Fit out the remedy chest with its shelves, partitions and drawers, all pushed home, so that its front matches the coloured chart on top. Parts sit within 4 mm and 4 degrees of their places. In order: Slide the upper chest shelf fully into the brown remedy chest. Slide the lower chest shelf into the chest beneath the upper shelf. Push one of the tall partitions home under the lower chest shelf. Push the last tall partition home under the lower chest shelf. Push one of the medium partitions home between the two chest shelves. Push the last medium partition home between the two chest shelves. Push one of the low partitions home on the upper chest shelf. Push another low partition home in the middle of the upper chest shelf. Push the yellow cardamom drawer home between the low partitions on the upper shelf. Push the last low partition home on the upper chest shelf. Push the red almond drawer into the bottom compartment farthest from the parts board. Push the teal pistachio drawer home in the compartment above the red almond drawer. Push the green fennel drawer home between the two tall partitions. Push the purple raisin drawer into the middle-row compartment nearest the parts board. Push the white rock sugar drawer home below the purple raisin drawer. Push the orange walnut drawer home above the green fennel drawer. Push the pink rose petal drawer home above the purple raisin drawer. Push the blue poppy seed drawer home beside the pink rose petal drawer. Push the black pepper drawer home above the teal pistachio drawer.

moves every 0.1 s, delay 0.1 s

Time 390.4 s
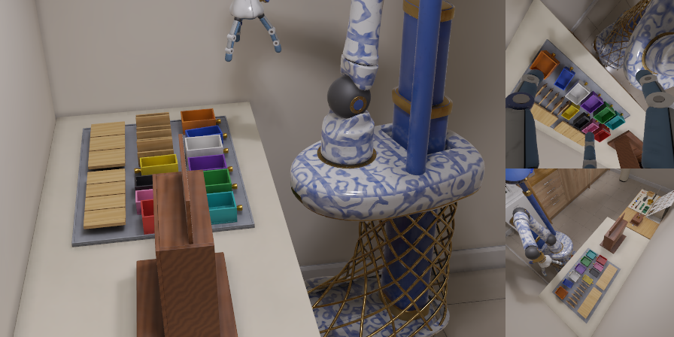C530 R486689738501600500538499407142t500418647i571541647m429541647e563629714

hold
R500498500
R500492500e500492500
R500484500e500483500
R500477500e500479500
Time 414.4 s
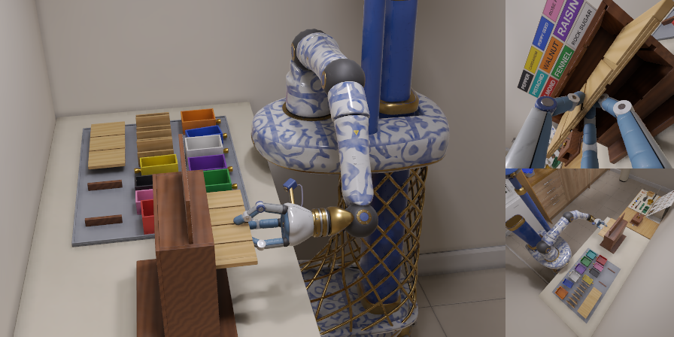C530 R480721571401495487494600504003t500485646i504504645m494504645e539673643

R482500498
R482500498
R482499498
R480499498
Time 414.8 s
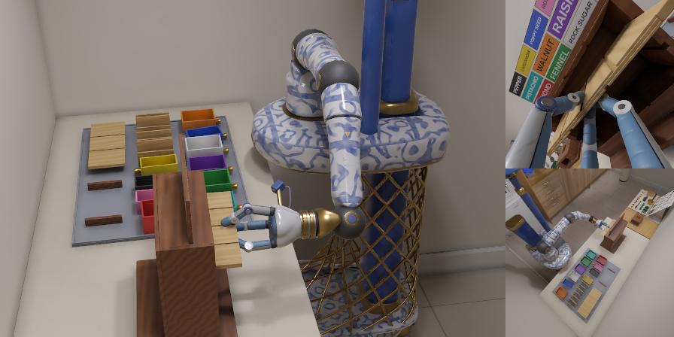C530 R473721570401495487494600504003t500485646i504504645m494504645e535674642

R480499498500501499500
R482499498
R485500499
R487500499
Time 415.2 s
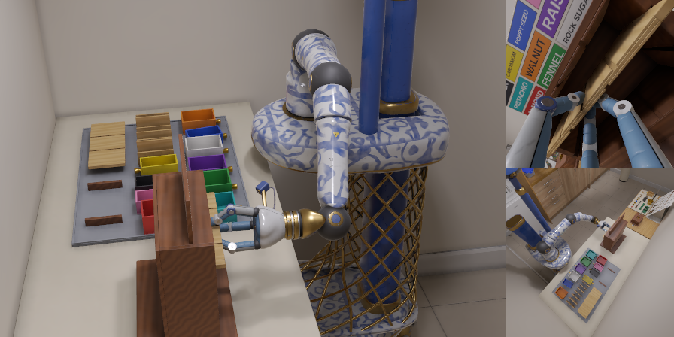C530 R465721569401496488495600504003t500485646i504504645m494504645e531675642

R490499500
R492499500t500516492i481488486m518489487
R494499500t500505498i493495496m507496496
Rt500499500i501500500m499500500
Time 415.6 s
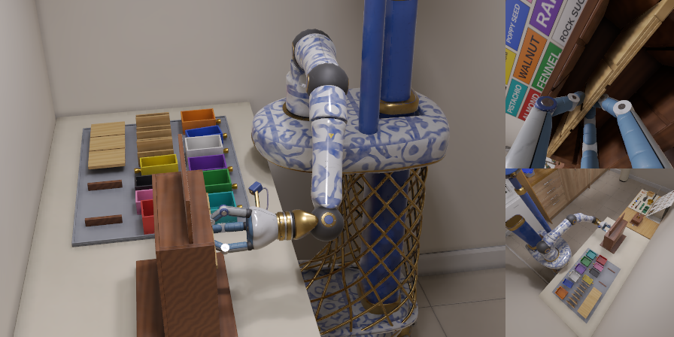C530 R463721569401496488495600504004t500484646i504504646m493504645e530675642

Rt500499500i501500500
Rt500499499i501501499m499501499
Rt500498499i502501499m499501499
Rt500495500i507503500m494503500
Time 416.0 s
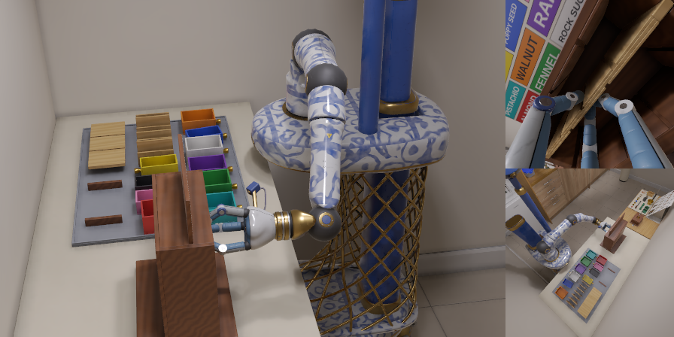C530 R462721569401496488495600504009t500482646i506506645m491506645e530675642

Rt500491500i516507500m490505501
Rt500493501i518507501m489505502
Rt500498501i511504501
Rt500502501i503501501
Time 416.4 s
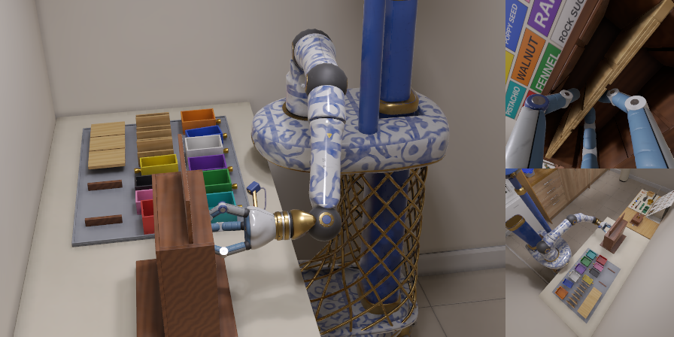C530 R462721569401496488495600504031t500474646i520512646m482510646e530675642

R500500501
hold
hold
hold
R511500502
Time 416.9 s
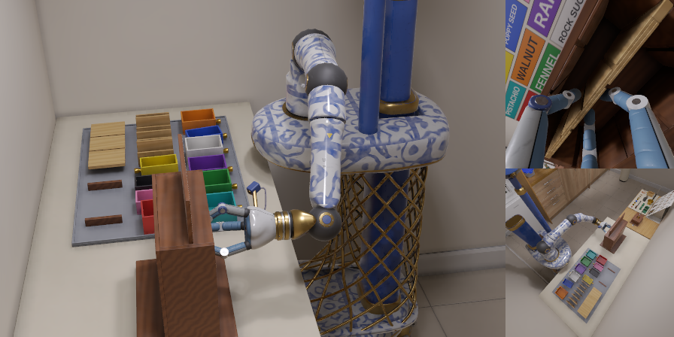C530 R462721569401496488495600504031t500476647i521512646m480511647e530675642

R524500505e509496501
R537499510499501500500
R543500517497503500500t500498500i502501500m498502500
R537500529493507499500t500492500i507504500m493505500
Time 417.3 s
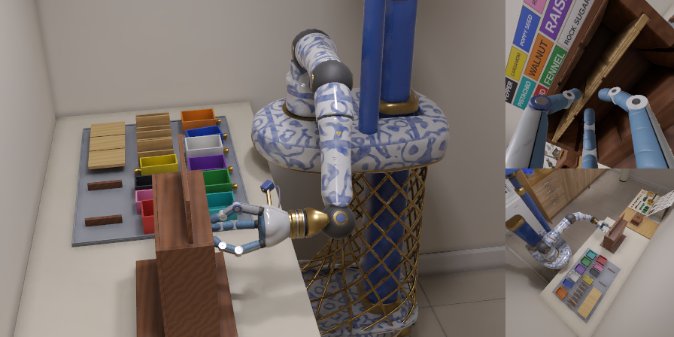C530 R474721572401496489495600503031t500476647i521512646m480511647e537673643

R525500541489512498500t500487500i511507500m488507500
R508500549485516498500t500483500i515509500m485509500
R495500554483518498500t500482500i516509500m484509500
R486500558481519497500t500482500i517509500m483510500
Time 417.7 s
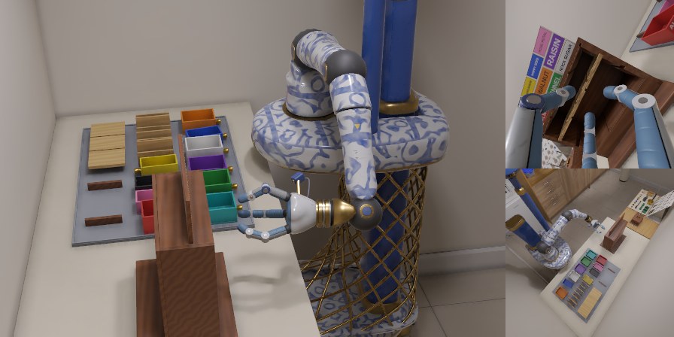C530 R483722591400497507496599485060t500461647i532519647m468519647e539665645

R481500561480521497500t500482500i517509500m483510500
R478500561479522497500t500482500i517510500m483510500
R477501560479522496500t500484500i517510500m483509500
R475502560478522496500t500482499i516510499m484509499
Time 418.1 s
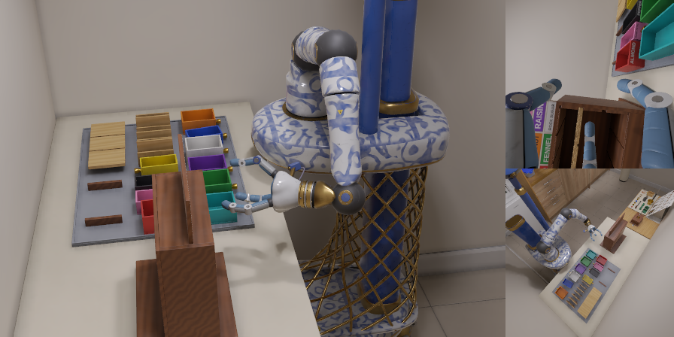C530 R476722618406507534491590457105t500439647i552530647m448530647e532653648

R473502560478523496500t500481499i515509499m484509499
R471502558479523496500t500487499i511506499
R469503557479522496500
R466504556478522496500t500498500
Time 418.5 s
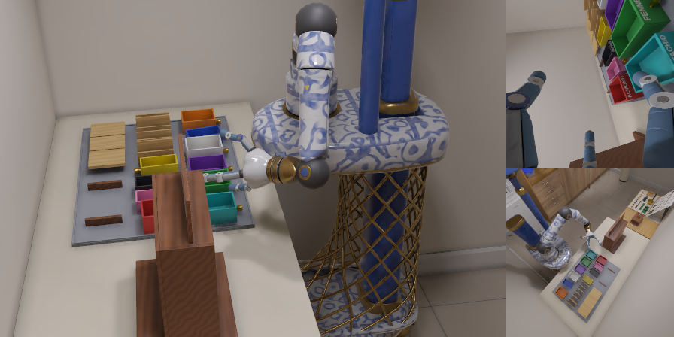C530 R467724641419523554480575438142t500420646i569540646m431540646e523643654

R464504555478523496500
R462504554478523496500
R460505553478522497500
R458505551478521497500
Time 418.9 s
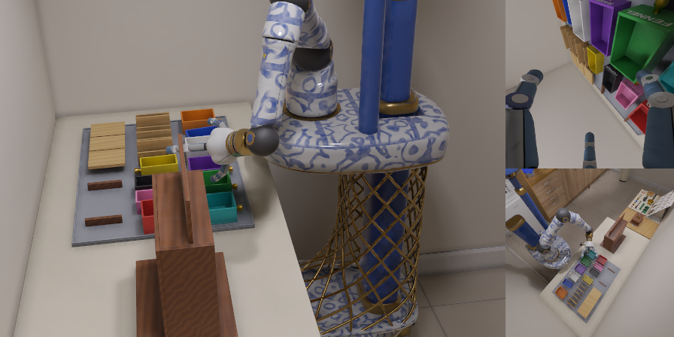C530 R450727669443549566457550425142t500418646i571541646m429541646e506628670

R457506549478521496500
R456507547478520496500
R454507546478520497500
R452507544479520497500
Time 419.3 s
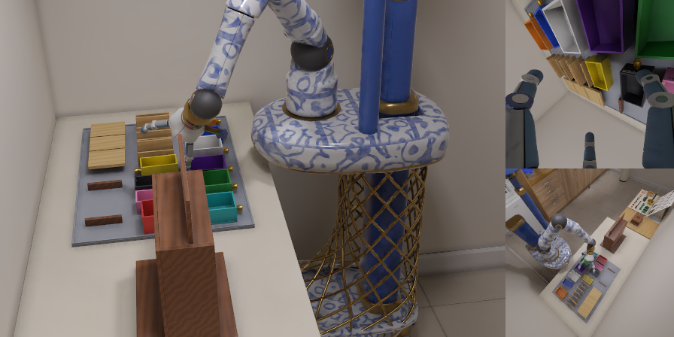C530 R433731691467573560434528430142t500418646i571541646m429541646e493622686

R450508543479520497500
R449509541479519498500
R448510541479519498500
R447511540479519497500
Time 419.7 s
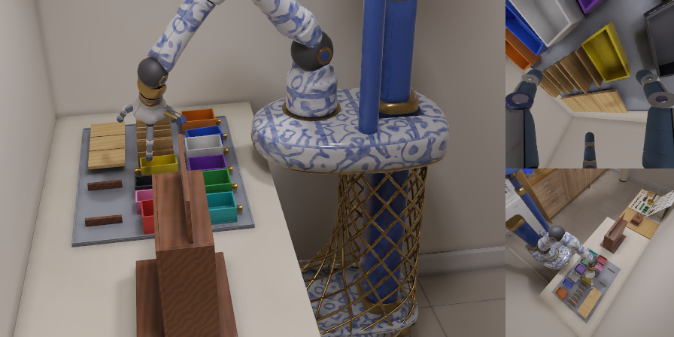C530 R412735710485590541416510447142t500418646i571541646m429541646e476625702

R446512537480519497500
R448512535481518498500
R451512531481516499500
R460513525484513499500
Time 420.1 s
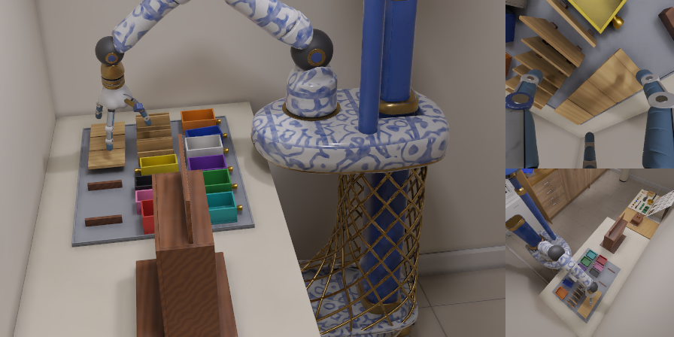C530 R389741727496599515404501472142t500418646i571541646m429541646e459638722

R471515518488510499500
R483519510493506499500
R492521504497503500500
R497514500
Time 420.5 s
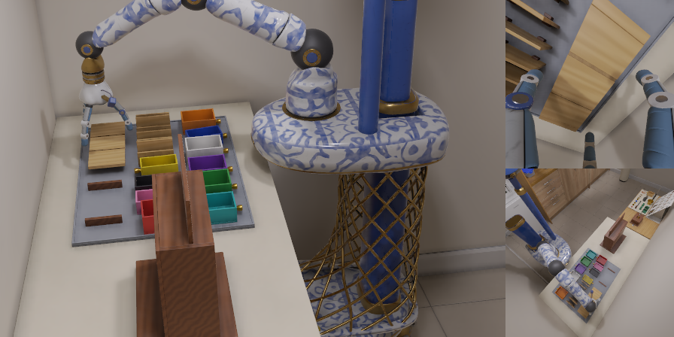C530 R378748734499600500401499486142t500418646i571541646m429541646e452651731

hold
hold
hold
hold
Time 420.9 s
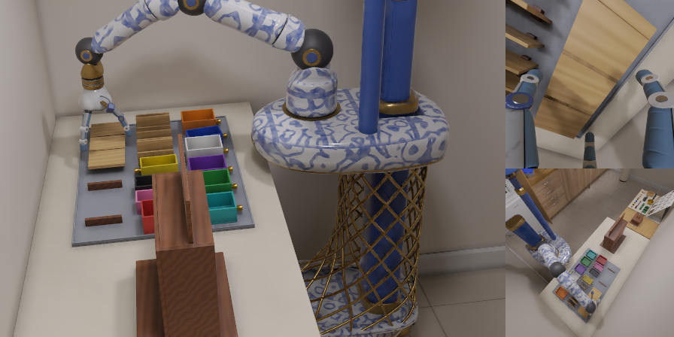C530 R378750734498600500401498486142t500418646i571541646m429541646e451651731

R500506499
R499512499500500499500
R499514500
R499513500t500504500i496498500m503498500
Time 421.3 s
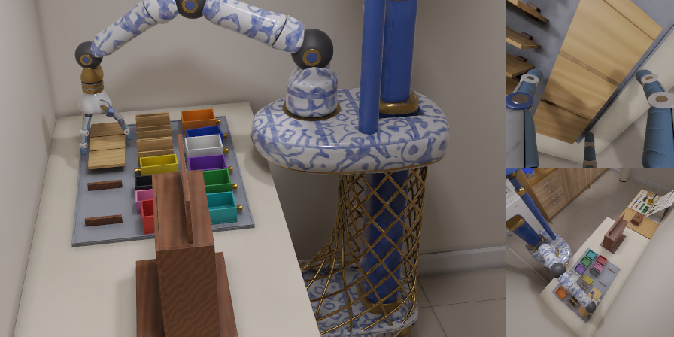C530 R377755734499600500401499486142t500418646i571541646m429541646e450655730

R501509500t500509500i491495500m508496500
R500504500t500512500i489494500m511494500
R500502500t500511500i495497500m509495500
Rt500497500i501500500m504497500
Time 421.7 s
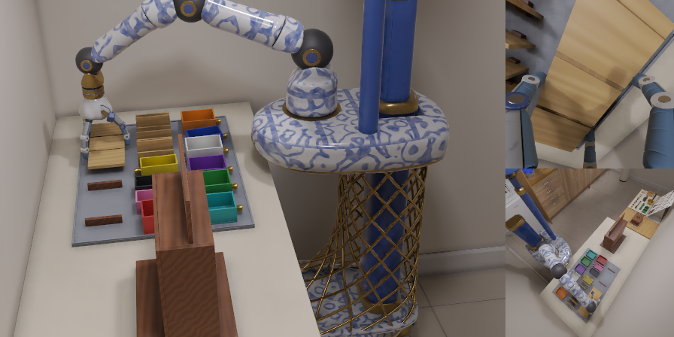C530 R377757734499600500401499486130t500425646i562537646m438537646e449656730

Rt500500501i496496501m502497501
Rt500505502i489492502m507493502
Rt500512503i483490503m514491503
Rt500514503i484490502m516490502
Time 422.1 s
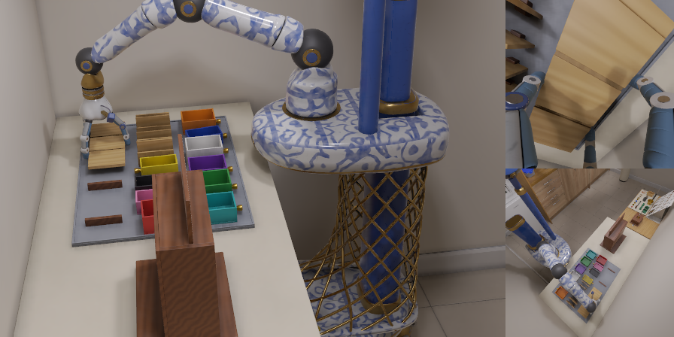C530 R377757734499600500401499486125t500423646i557535647m442535647e449656730

Rt500516503i487489501m515489501
Rt500518502i492489500m509489500
R500498500t500516502i489490500m509490500
R500488500t500516503
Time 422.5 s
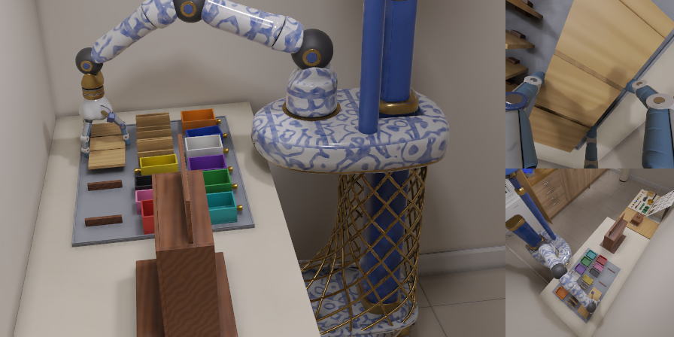C530 R377757734499600500401499486117t500423646i551534648m449534648e449656730

R502476498t500514503i493491501m506492501
R509464492t500511503i499493501m501494501
R516458484t500509502i503495500m498495500
R526466474t500507502i504495500m497496500
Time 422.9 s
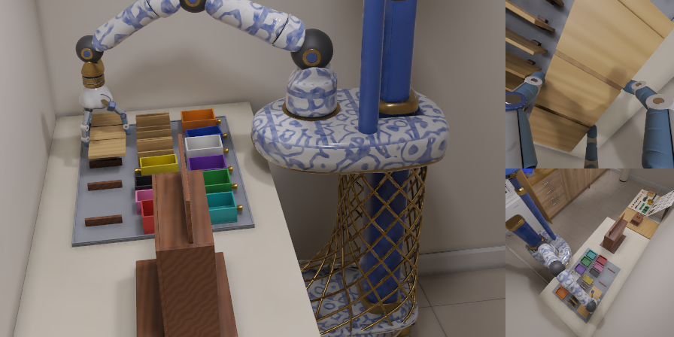C530 R381743730499600500401499486117t500423646i550535648m449535648e455645728

R534479467t500506502i505496500m496497500
R540490461i505496500m495497500
R543497458t500505501i505497499m495498499
R545501456t500507502i501496500m498496500
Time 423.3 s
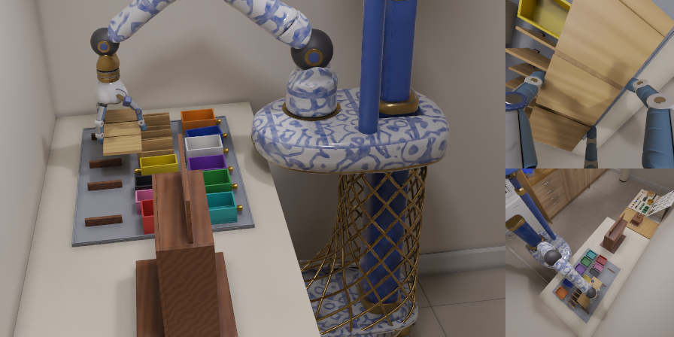C530 R397738713498600500401498486122t500422646i554534647m446535648e465631720

R546501455t500510502i495494500m505493500
R546501455t500511502i492493501m507492501
R546501455t500512503m507492501
R546501455t500511503i495494501m505494501
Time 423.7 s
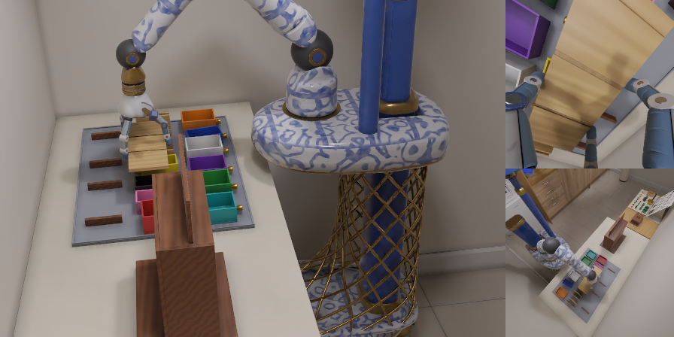C530 R414739695498600500401498486120t500423646i552534647m447534647e473624713

R546501455t500510503i497495501m503495501
R546501456t500509502i498496501m502496501
R546501456m501496501
R546501455m504494501
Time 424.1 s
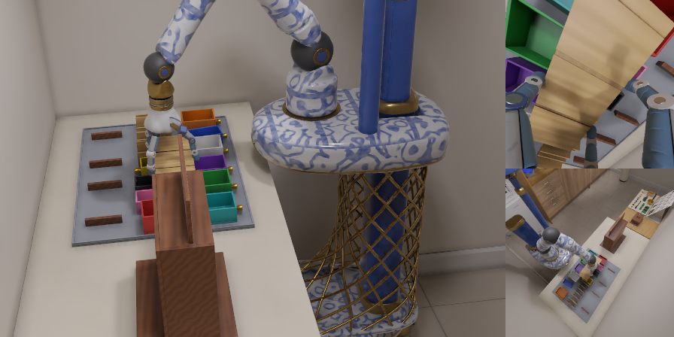C530 R436740672498600500401498486120t500423646i553535648m446535648e485619701

R545501455t500511502i494493500m507492501
R546501456i493492500
R546501456499501499500t500512502
R546501455t500511503i496494501m505494501
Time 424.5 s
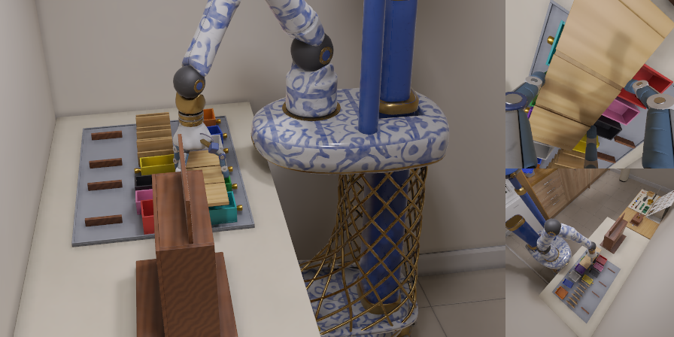C530 R456741651498600500401498487118t500423646i551534647m448534648e494618692

R545501455t500510502i498495500m502495500
R545501456t499508502i501496500m500497500
R546501456t499507502m499497500
R546501456500500500500i501496500m499497500
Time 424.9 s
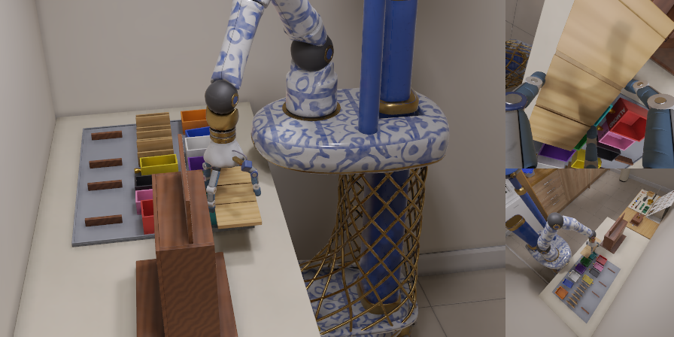C530 R476742631498600500401498487120t500423646i552535647m447535648e502620681

R545501456t500506501i502496500m498497500
R543503458
R540506461
R534514467i500496501m499496500
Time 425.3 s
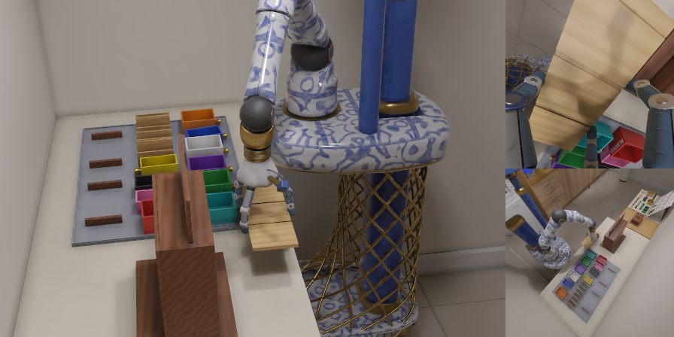C530 R494743611498600501401498488121t500423646i553535647m446535647e510627670

R528523474t500507502
R518529483
R510530490t500508502i498495500m501495500
R504527496t500510503i496494501m504494501
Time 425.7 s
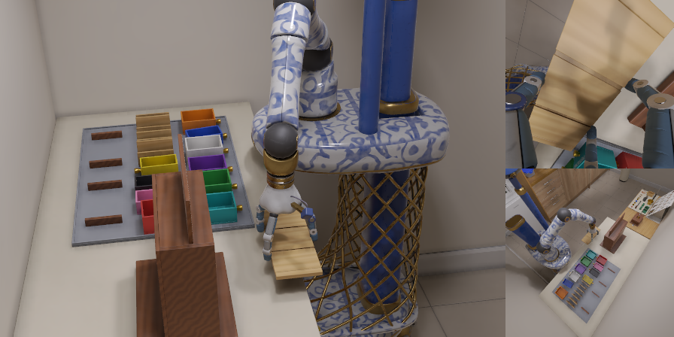C530 R503755602498600501401498487120t500423646i553535647m446535647e513636660

R501522499t500512503i494493501m505493501
R500512500t500511503i495494501m504494501
Rt500510502i497495500m503495500
Ri498494500
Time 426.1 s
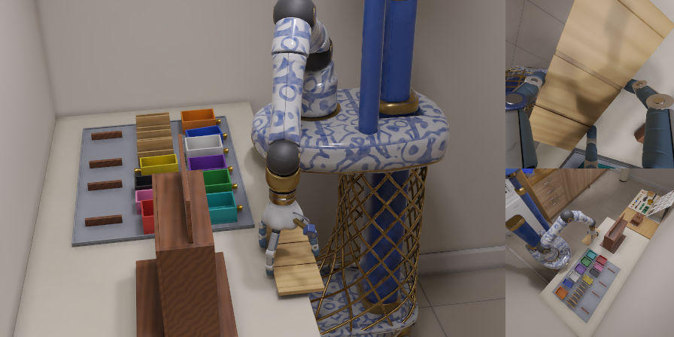C530 R503761602498600500401498487119t500423646i551535648m447535648e513640657

Rm502494501
Rt500508502i499494501m500495501
R501501501t500507501i501496500m499496500
R502503502t500506501i502496500m498496500
R501503502t500507502i499495500m500495500
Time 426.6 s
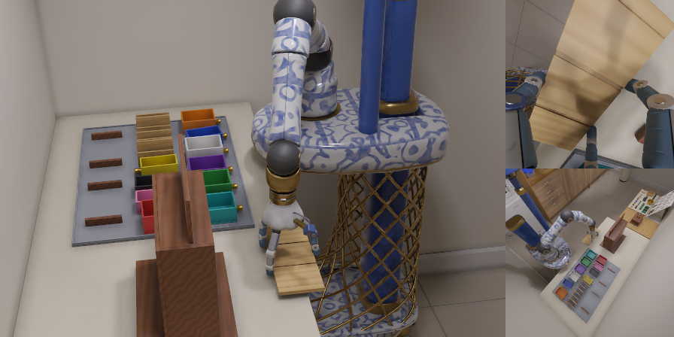C530 R503762602498600500401498487120t500423646i552535647m447535647e513640657

R500503502
R500503501i500495500m500496500
R500503500i501496500
R500499500
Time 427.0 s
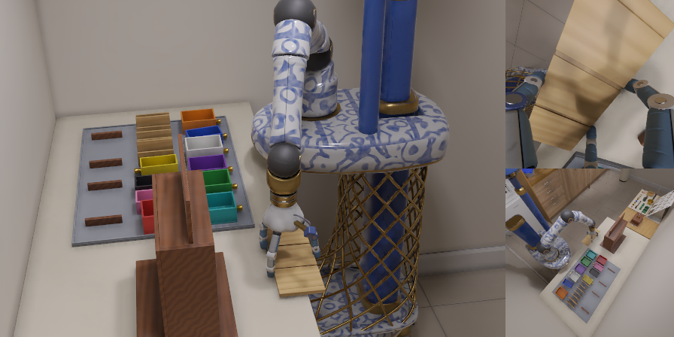C530 R503764602498600500401498487120t500423646i552535647m446535647e513641656

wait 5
R500500500t500506502i500496501m500497501
Rt500503500i500498500m500499500
Rt500499500i501500500m499500500
Rt500499500i501501500m499501500
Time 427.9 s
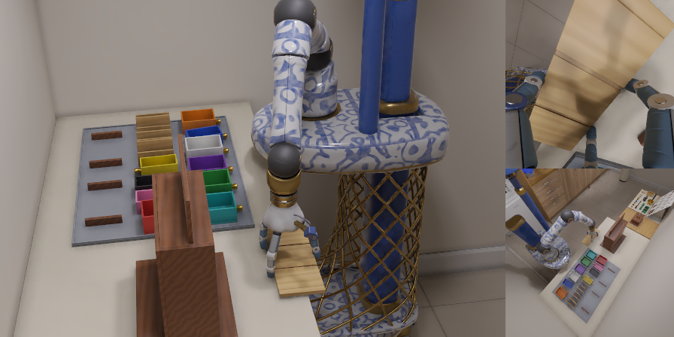C530 R504763602498600500401498487121t500422646i553535647m446535647e513641656

Rt500498500i502501500m498501500
Rt500498500i503501500m497502500
Rt500496500i505502500m495503500
Rt500495500i513505500m486506499
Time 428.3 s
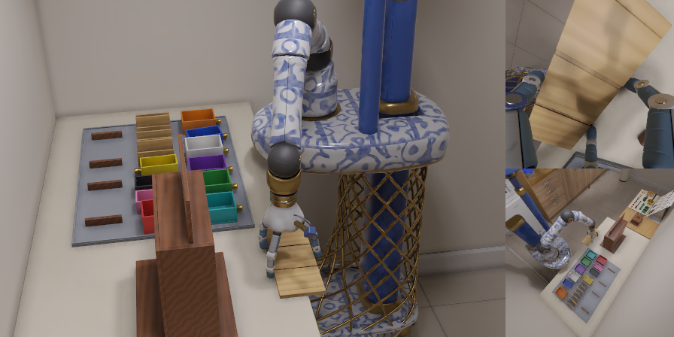C530 R503763602498600500401498487126t500419645i555536647m444536647e513641656

Rt500498501i515505500m484506499
Rt500501501m489503499
Ri505501499
hold
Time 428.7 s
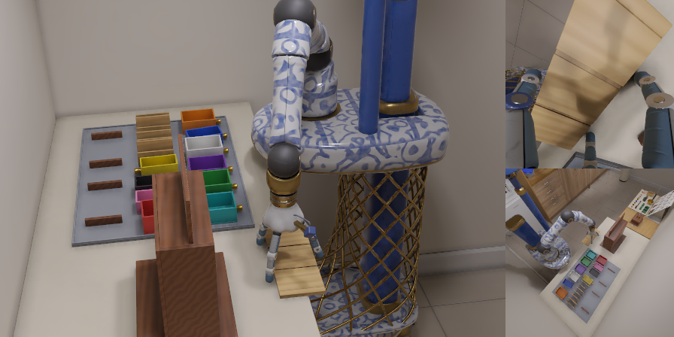C530 R503764602498600500401498487142t500417646i570541647m429542646e513641656

Rt500501500
R500499500i501500500
R500498500
R500490500
R501480501501499501500t500502500i499499500m502498500
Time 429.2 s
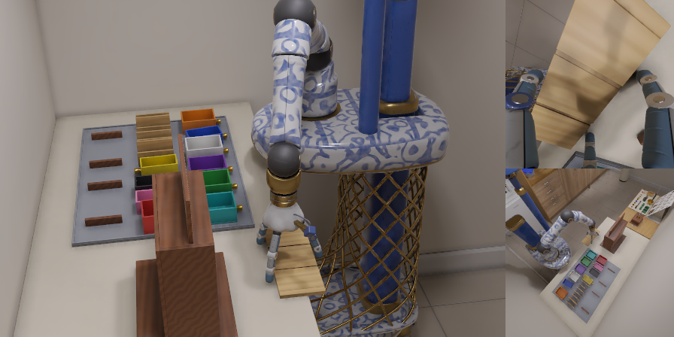C530 R503762602498600500401498487142t500418646i571541647m429542646e513640657

R504471501501491505500t500508500i494496500m507496500
R508467501501481509500t500512500i490494500m511493500
R512477502503473513500t500511500i490494500m510494500
R514492503504468516500t500509500i491495500m510494500
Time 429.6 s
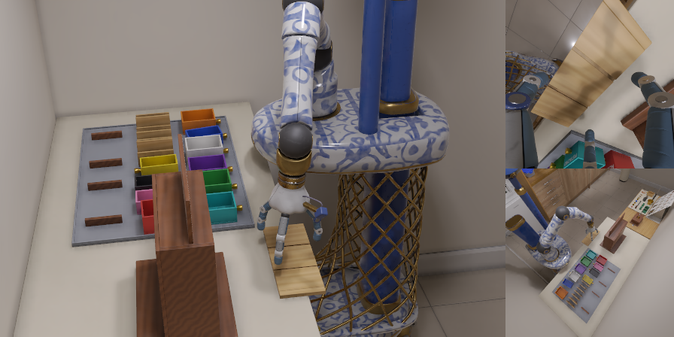C530 R506750603486599501408487462126t500429647i562536647m439535647e521632662

R515500501505467518500t500506500i491495500m510494500
R515502502507467518500t500505500i491494500m510494500
R515503503510468518500t500505500i491494500m510494500
R515504503511468519500t500506500i491494500m510494500
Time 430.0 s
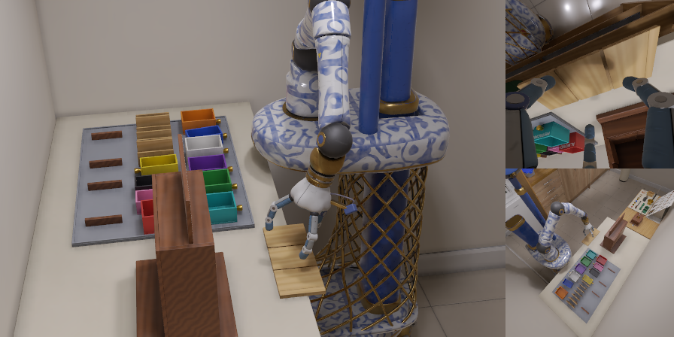C530 R512750603461592498444474421104t500437647i551529647m450529647e536634661

R515505503513469519500t500507500i490495500m510494500
R515506503515471519500t500508500i490495500m510494500
R514507502517472519500t500509500i490495500m510494500
R514507502519473520500t500509500i490494500m510494500
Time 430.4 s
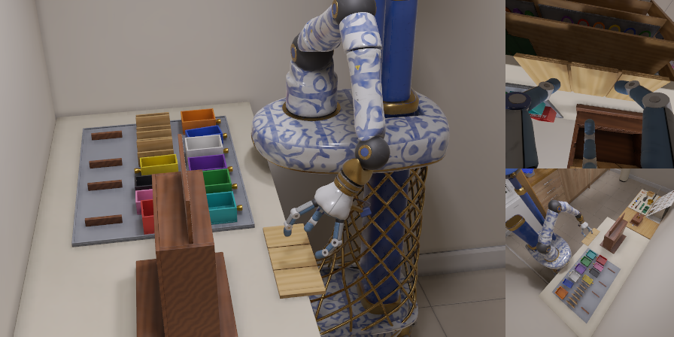C530 R518752604438578495493487401081t500446647i540524647m462522647e549640659

R515508503521475520500t500509500i490494500m511494500
R514509503522477520500t500510500i489494500m511494500e517528490
R514510503523478520500t500512500i489493500m509495500e508530487
R513510503524480520500t500512500i495497500m505497500e506534486
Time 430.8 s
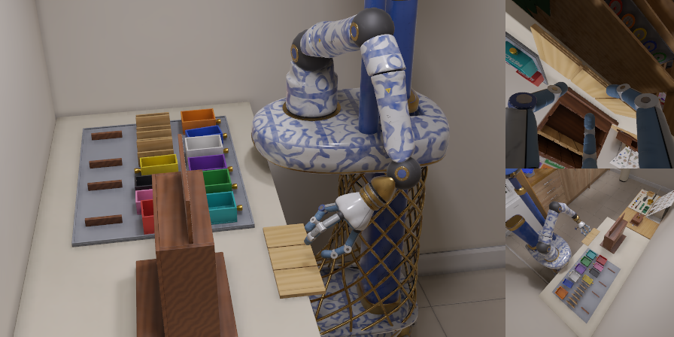C530 R524755605420559493527525407054t500458647i528517647m474515647e556652654

R513511503526482521500t500512500i495497500m503498500e508538488
R513512502527483521500t500507499i497498499m502499499e509542489
R513512502528485521500t500507498i487493496m511494496e507545490
R513513503529487521500t500503500i498499500m501500500e504549491
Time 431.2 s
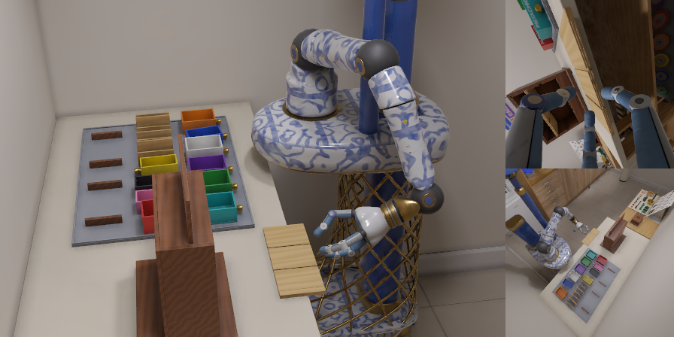C530 R529759605407536491533570436038t500469646i522513646m478513646e559670649

R513514503530490521500t500503500i496498499m504498499e505554494
R512515502530492522500t500511497i490494495m510494495
R505515501530493521500t500502501i503502501m497502501e500553501
R497514500528494520500t500500501e492549500
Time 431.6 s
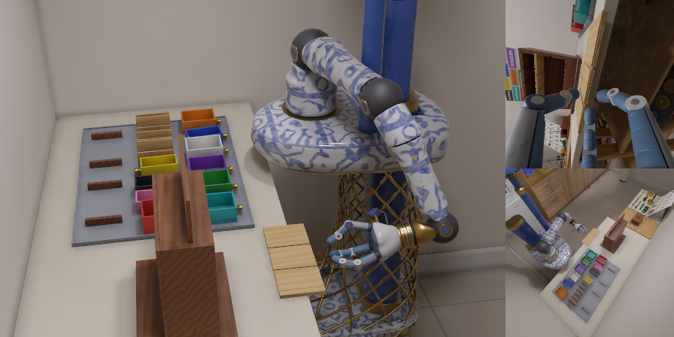C530 R534765606401511490513597481021t500478645i514508643m486508643e561694648

R486510499519496514500e495528501
R480505498509498507500e499506501
R484501498
R494500499501500500500
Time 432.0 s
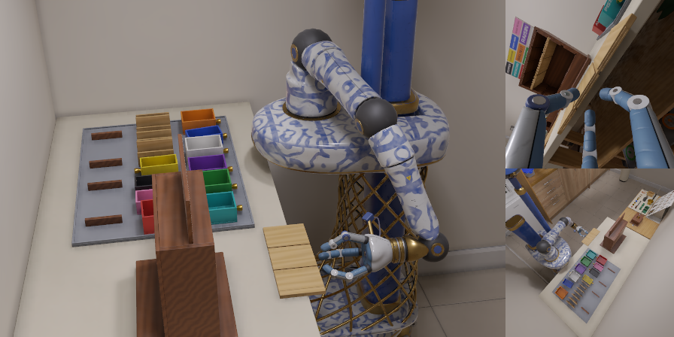C530 R528767605401500488500600500036t500474647i522513647m478513646e560701648

hold
hold
R495500499499500500500
R490499497499500501500t500503500i497498500m502499500e500498500
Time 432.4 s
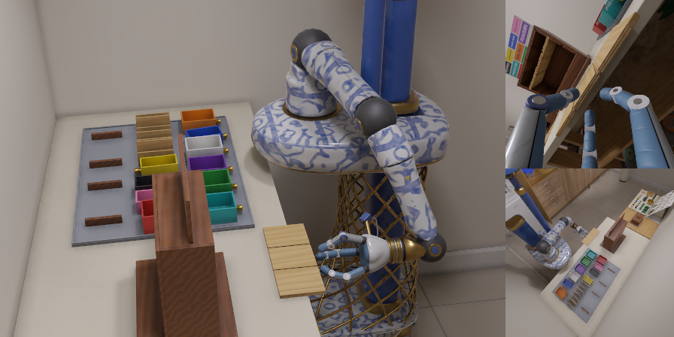C530 R527767605401500488500600500036t500474647i522513647m478513646e559700648

R485499497t500505500i495497500m504497500e502496500
R483500497t500505500e501494500
R485499498t500505500i495497500m504497500e500494499
R489499498t500505500i495497500m504498500e497494499
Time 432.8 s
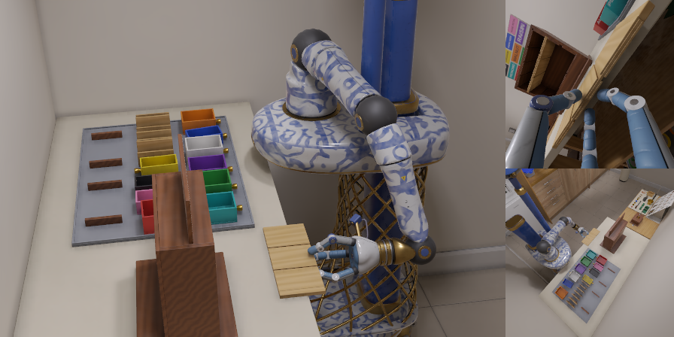C530 R520767604401499488499600500026t500479647i518510647m481511646e560698648

R493499499t500505500i495497500m504498500
R496499500t500505500i495497500m504498500
R498499500t500500499i495497500m504498500
Rt500499500i495497500m504498500
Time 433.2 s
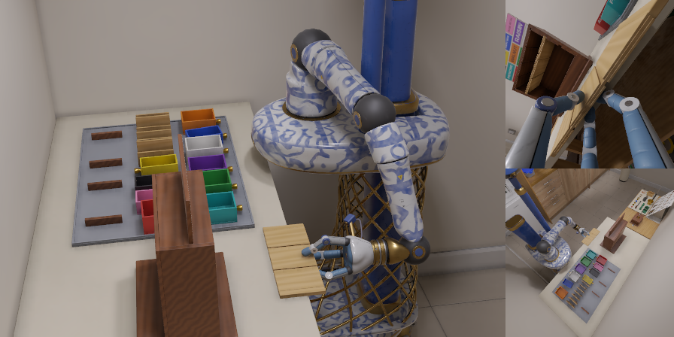C530 R518766604401499488499600500016t500483647i512507647m486508647e559697647

Ri495497500m504497500
Ri494496499m504497500
Ri494496499m504497500
Ri495496499m505497500
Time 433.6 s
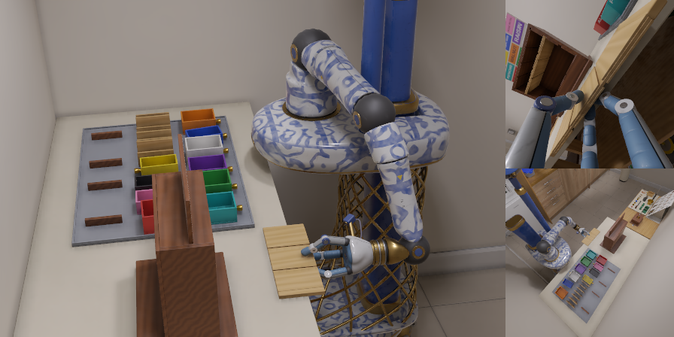C530 R518767604401499488499600500011t500481647i508505648m490506647e559697647

Rm505497500
Rt500506498i494495496m505497497
Rt500515493i484490488m514491489
Rt500522488i475485479m523487481
R500498500t500523487i474483477m525485479
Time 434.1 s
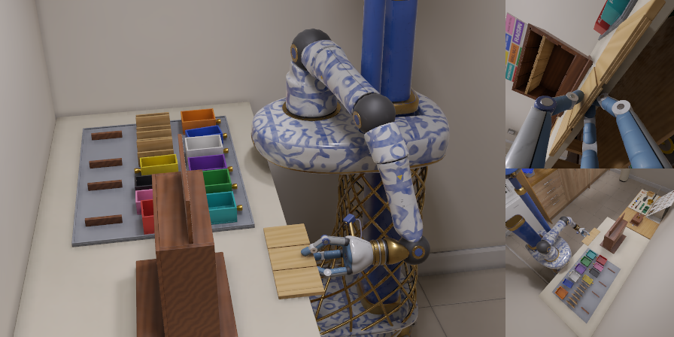C530 R518767604401499488499600500005t500483647i505504647m493504646e559697647

R498491498
R496483494499499500500i474484478
R490478487
R484476479
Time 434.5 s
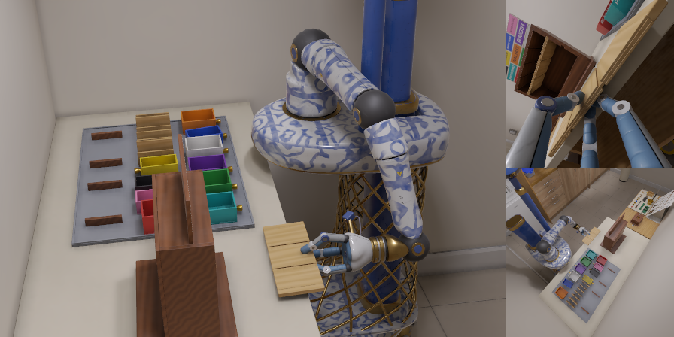C530 R517762602401499487500600499004t500484646i504504646m494504645e557692646

R477472469500500501500
R473468463
R471465460500499501500
R471465461
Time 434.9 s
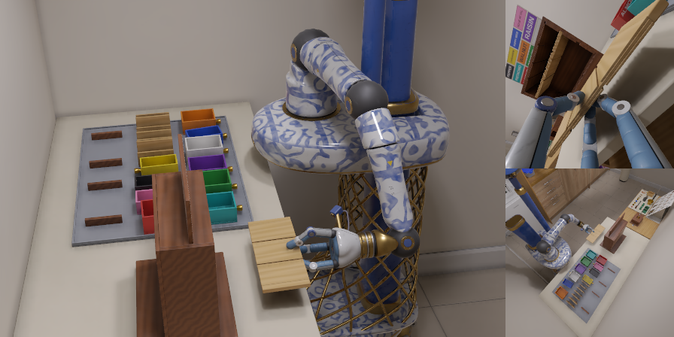C530 R506749588401499488499600499004t500484646i504504646m494504645e550686644

R476470466500499502500
R479477474
R481486483
R482492490
